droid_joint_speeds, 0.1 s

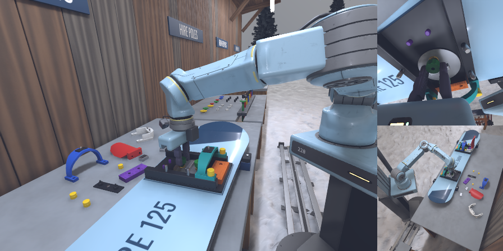R joints -35 75 -79 96 47 94 147, 603 -50 80, -1 1 -100, -79 -61 0, 23. Torso joints 569. Base. Camera 715 424 325, -25 -92 -30, -96 28 -7

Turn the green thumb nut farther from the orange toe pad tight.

[-0.03, 0.05, -0.06, 0.04, 0.05, 0.06, 0.36, 0.99, 0.000, 0.000, 0.000, 0.00]
